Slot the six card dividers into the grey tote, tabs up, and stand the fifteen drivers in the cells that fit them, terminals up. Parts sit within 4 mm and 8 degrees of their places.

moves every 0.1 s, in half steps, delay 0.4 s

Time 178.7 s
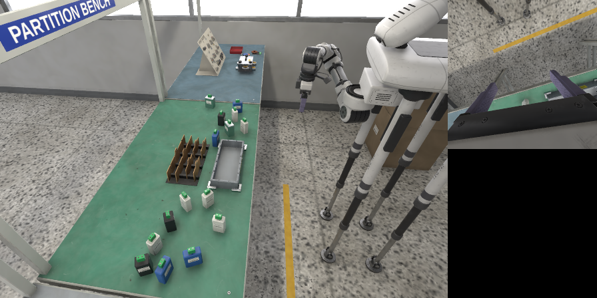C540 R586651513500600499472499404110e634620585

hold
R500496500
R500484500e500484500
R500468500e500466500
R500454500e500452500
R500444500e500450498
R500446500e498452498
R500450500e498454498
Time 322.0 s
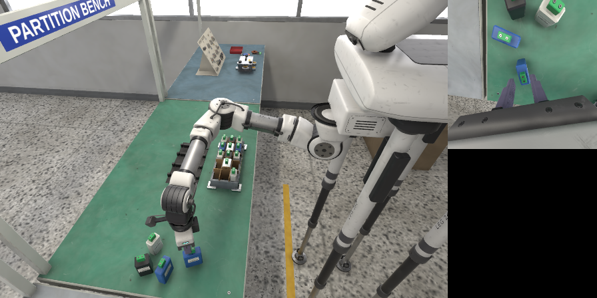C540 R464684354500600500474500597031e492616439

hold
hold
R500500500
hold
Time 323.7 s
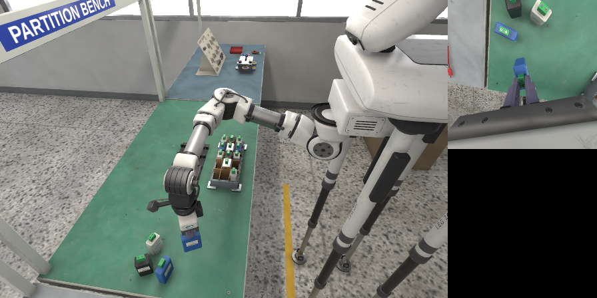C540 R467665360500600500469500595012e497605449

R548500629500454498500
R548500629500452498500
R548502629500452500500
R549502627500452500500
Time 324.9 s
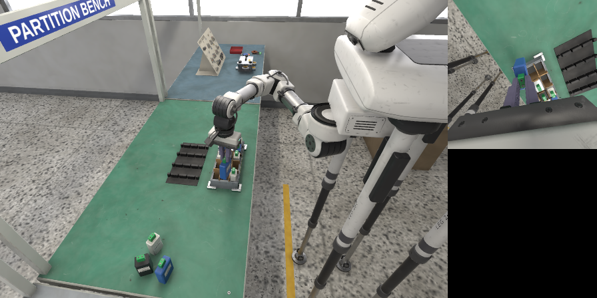C540 R496662437500600500406500535012e560617504

R507540520
R500526504
R500508502
hold
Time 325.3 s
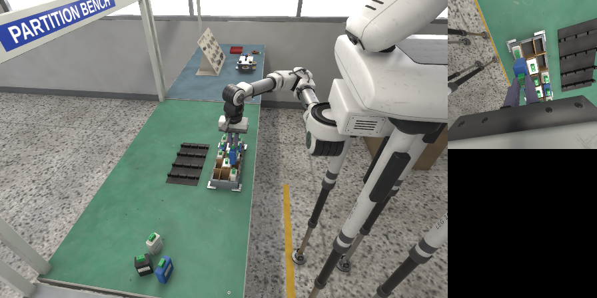C540 R504665456500600500402500518012e579619506

hold
R500500500
R500506500
R502518500
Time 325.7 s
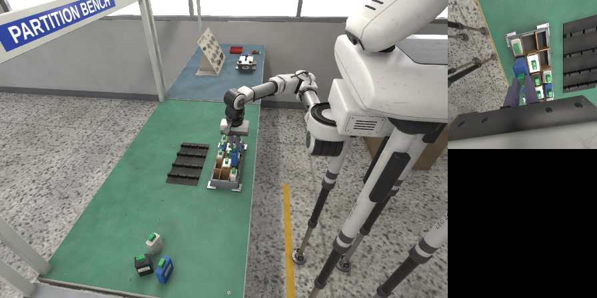C540 R504670458500600500401500516012e580621506

R502526500
R502530498
R500528498498500502500
R500530500
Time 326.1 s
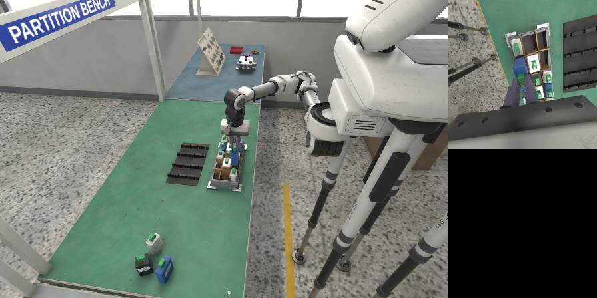C540 R504671458500600500401500516012e580621506

R500534500
R500544498
R500548498
R500546500
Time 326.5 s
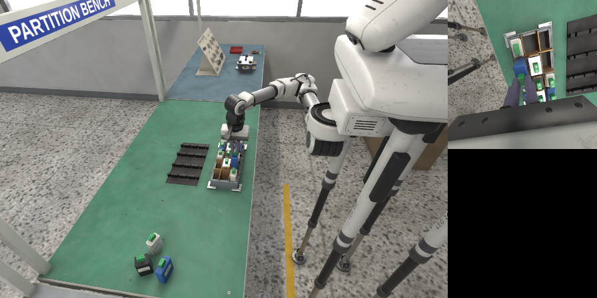C540 R504678458500600500401500517012e581625506

R500538500
R500526500
R502516500500500500519
hold
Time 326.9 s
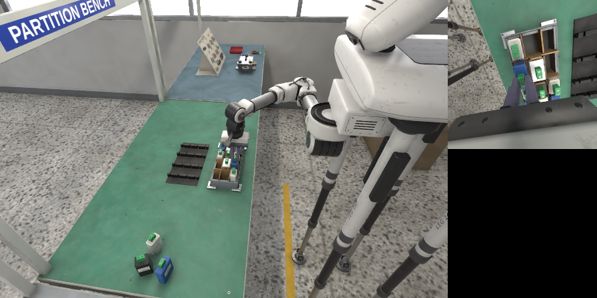C540 R504687458500600500401500516012e581629506

R500502500
hold
hold
hold
